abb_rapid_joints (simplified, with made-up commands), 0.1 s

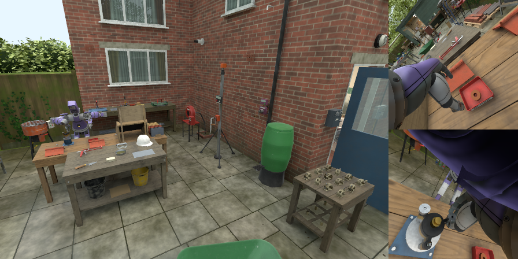R joints 134 24 -95 69 132 -113 -118, 490 -104 982, 0 0 -100, -99 15 0, 19, tips 15 30 124, 24 64 125, 6 64 125, -10 43 55. L joints 138 66 -87 127 69 -85 60, 495 231 1003, 3 9 -100, -100 -1 -3, 49, tips 15 -3 124, 15 -90 125, 6 -44 74, -10 -40 66. Torso joints 335. Base. Camera 4045 544 2097, -85 40 -34, 42 91 1
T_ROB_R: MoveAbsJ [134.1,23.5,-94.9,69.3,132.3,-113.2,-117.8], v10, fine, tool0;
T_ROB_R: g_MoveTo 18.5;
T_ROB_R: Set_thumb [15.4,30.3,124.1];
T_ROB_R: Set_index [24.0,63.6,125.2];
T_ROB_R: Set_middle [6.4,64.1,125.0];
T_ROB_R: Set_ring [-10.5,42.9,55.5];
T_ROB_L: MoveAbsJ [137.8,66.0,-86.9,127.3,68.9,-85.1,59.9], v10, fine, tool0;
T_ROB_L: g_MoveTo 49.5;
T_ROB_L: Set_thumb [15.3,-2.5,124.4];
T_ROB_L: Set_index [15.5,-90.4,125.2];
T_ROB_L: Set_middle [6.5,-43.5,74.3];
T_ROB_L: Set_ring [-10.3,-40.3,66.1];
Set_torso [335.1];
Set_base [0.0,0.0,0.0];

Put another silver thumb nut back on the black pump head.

T_ROB_R: MoveAbsJ [134.0,23.8,-95.3,69.5,132.4,-112.5,-117.5], v20, fine, tool0;
T_ROB_R: g_MoveTo 3.6;
T_ROB_R: Set_thumb [16.4,44.8,119.6];
T_ROB_R: Set_index [22.7,57.5,123.0];
T_ROB_R: Set_middle [5.8,57.5,122.4];
T_ROB_R: Set_ring [-10.7,42.1,56.2];
T_ROB_L: Set_thumb [15.2,-2.6,124.4];
T_ROB_L: Set_index [15.5,-90.6,125.2];
T_ROB_L: Set_middle [6.4,-43.6,74.3];
T_ROB_L: Set_ring [-10.3,-40.2,66.2];
Set_base [0.0,0.1,0.0];
